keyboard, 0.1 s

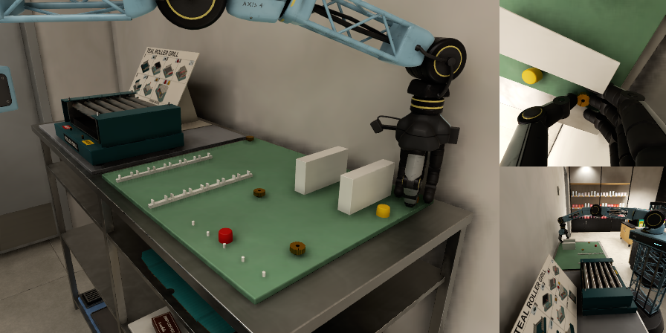R 349 348 754, 0 100 0, 51 0 86, 19, tips 0 -22 175, 30 13 177, 0 21 178, -30 13 177. Base. Camera 384, 0 36 93, 100 0 0

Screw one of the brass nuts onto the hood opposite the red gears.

> a1 r17 w1 x15 index 0 -1 0
